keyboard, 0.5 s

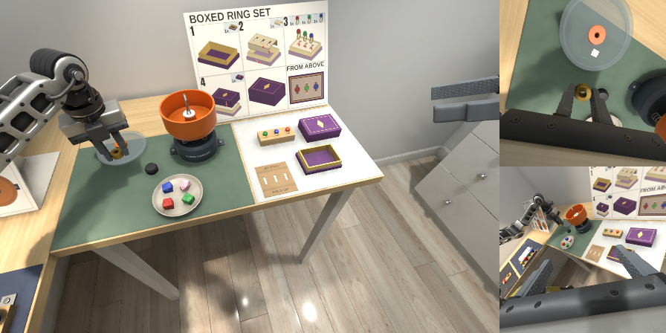R 269 192 270, -80 46 39, 54 28 79, 110. L -322 411 371, 0 100 0, 87 0 50, 27. Base. Camera 484, 0 78 62, 100 0 0

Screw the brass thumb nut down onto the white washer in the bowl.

L> d70 r89 w36 q13 x27
